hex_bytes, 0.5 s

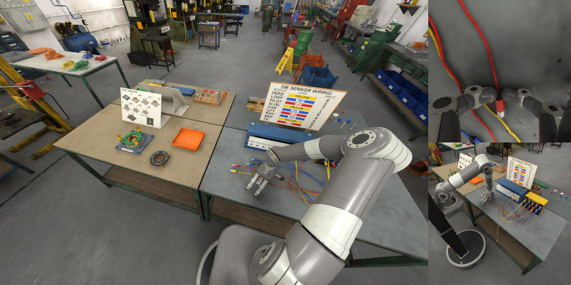R 326 887 458, 0 100 0, -72 0 -70, 6, tips 0 -17 157, 30 124 157, 0 13 159, -30 125 157. Base. Camera 890, 0 74 67, 100 0 0

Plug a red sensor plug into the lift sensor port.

7FD7EF78E7F380281CFFF80085C7C680077686D8007617B380077686C800800800
